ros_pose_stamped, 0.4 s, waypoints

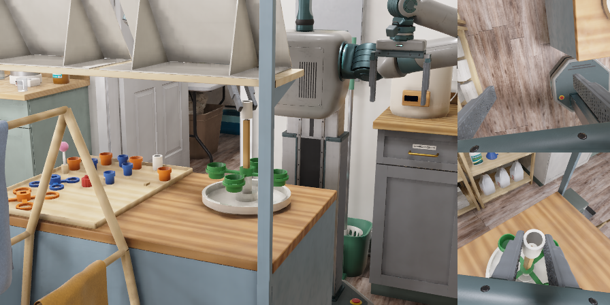R 603 15 287, 49 51 -71, 72 -69 0, 33. L 427 401 303, 0 0 -100, 0 -100 0, 128. Base. Camera 2226 708 618, -88 -41 -26, -42 91 0
right_pose: {position: {x: 0.6029, y: 0.0149, z: 0.2869}, orientation: {x: -0.851, y: -0.361, z: -0.351, w: 0.151}}
right_gripper: {position: 0.0326}
left_pose: {position: {x: 0.4273, y: 0.4009, z: 0.3034}, orientation: {x: 1.000, y: 0.001, z: -0.001, w: 0.000}}
left_gripper: {position: 0.1280}
base: {forward: 0.0000, left: 0.0000, turn_left: 0.000}

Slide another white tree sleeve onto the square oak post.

right_pose: {position: {x: 0.6030, y: 0.0142, z: 0.1955}, orientation: {x: -0.850, y: -0.362, z: -0.353, w: 0.149}}
right_gripper: {position: 0.0002}
base: {forward: 0.0001, left: 0.0000, turn_left: 0.000}
